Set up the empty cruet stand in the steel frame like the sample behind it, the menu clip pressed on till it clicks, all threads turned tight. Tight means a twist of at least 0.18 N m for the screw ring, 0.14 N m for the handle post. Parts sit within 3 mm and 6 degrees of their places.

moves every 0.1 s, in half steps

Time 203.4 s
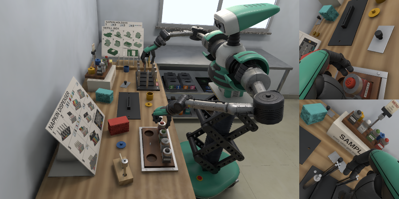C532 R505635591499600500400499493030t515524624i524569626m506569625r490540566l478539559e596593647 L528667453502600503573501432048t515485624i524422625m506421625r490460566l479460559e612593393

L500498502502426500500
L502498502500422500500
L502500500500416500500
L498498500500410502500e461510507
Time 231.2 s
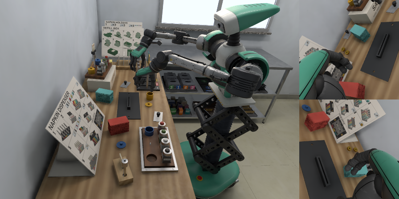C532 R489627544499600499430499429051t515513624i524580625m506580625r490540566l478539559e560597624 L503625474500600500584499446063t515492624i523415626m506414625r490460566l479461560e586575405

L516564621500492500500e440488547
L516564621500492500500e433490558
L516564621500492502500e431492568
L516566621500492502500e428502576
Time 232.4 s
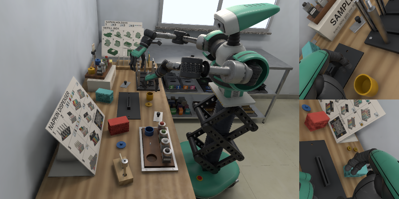C532 R489627544499600499430499429051t515513624i524580625m506580625r490540566l478539559e560597625 L512666543500600499590499457063t515492624i523415626m506414625r490460566l479461560e551586455

L499522506
hold
hold
hold
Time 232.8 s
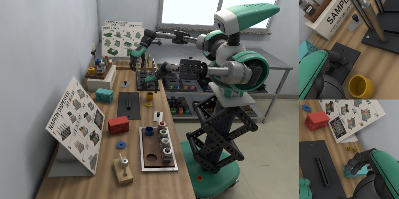C532 R489627544499600499430499429051t515513624i524580625m506580625r490540566l478539559e560597625 L512669544500600499591499458063t515492624i523415626m506414625r490460566l479461560e551588457

L498514500500500502500e499504506
L496530503t500496500i500502500m500503500e499514506
L498540502t500494500i500504500m500505500e497522510
L500536500t500494500i500504500m500505500e499522506
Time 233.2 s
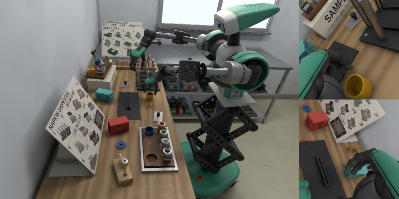C532 R489627544499600499430499429051t515513624i524580625m506580625r490540566l478539559e560597625 L511673545500600499591500458060t515490624i523416626m506416625r490460566l479461560e551591458

L500522498t500495500i500505500m500505500e500514500
Lt500496500i500505500m500505500e500504500
Lt500496500i500505500m500505500
Lt500496500i500505500m500505500
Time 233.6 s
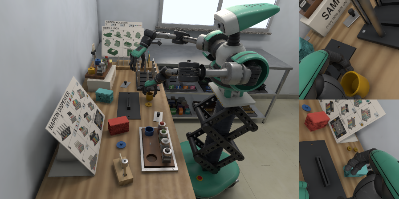C532 R489627544499600499430499429051t515513624i524580625m506580625r490540566l478539559e560597625 L511677544500600499591500458046t515484624i523423626m506423625r490460566l479461560e551592458

Lt500496500i500505500m500505500
Lt499500500i500501500m500501500
L500500500t500494499i500502499m500502499l500500499
Lt501488498i500504499m500504498r500500497l500500497
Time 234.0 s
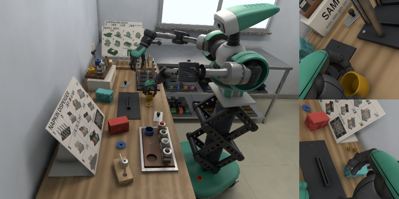C532 R489627544499600499430499429051t515513624i524580625m506580625r490540566l478539559e560597625 L511677544500600499591500458043t515483624i524425625m506425625r490460566l478461559e551592458

Lt501485497i499507499m500506498l501500497
Lr500500497
L500496500t501486498i499508499m500508499r500500497l501499498
L500478500l501500498
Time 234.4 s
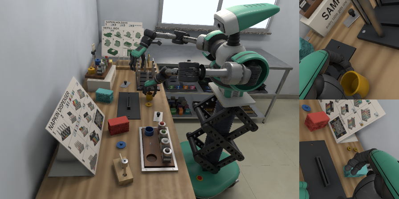C532 R489627544499600499430499429051t515513624i524580625m506580625r490540566l478539559e560597625 L511677545500600499591500458041t515481624i524425625m506425625r490460562l479460556e551592458

L500456498m500508498r500500497l500500498
L500428486502502500500r500500497l500500498e506454473
L502410467502504500500e512442456
L502418429500506500500t501485497r500499498l500499498e524444422
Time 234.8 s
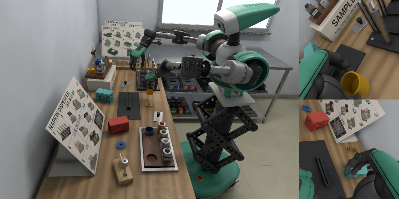C532 R489627544499600499430499429051t515513624i524580625m506580625r490540566l478539559e560597625 L511661540499600500590501456041t515482624i524426625m506426625r491460558l479460553e552584453

L505442392500508500500e536458396
L504464368500508500500e552472376
L505478360500510498500r499499499l500499499e564484376
L505488356500510498500e575492383
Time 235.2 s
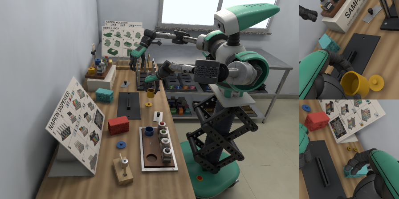C532 R489627543499600499430499429051t515513624i524580625m506580625r490540566l478539559e560597625 L512655517499600500587501451041t515482624i524426625m506426625r490459557l479459552e562578429

L505492358500510498500e582496394
L505496358498510498500r500499499e589504401
L505496358498510500500e595508412
L505500356500510498500e596518422
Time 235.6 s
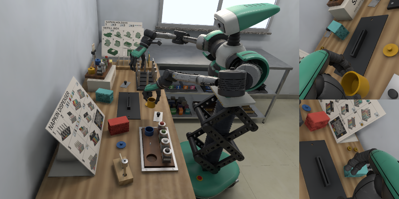C532 R489627544499600499430499429051t515513624i524580625m506580625r490540566l478539559e560597625 L513653485499600500583501444041t515482624i524426625m506426625r490458556l478458551e580579409

L503498358500512498500e596528434
L505502358500512500500e594546447
L505504358500510500500e587542458
L505504358500510498500
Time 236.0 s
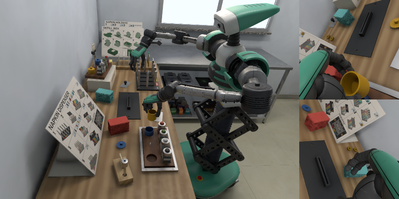C532 R489627544499600499430499429051t515513624i524580625m506580625r490540566l478539559e560597625 L514654455499600501579501438041t515482624i524426625m506426625r490458556l478458551e600586397

L503504360498510498500
L503508360498510500500
L503512360498510500500
L503518360500510500500
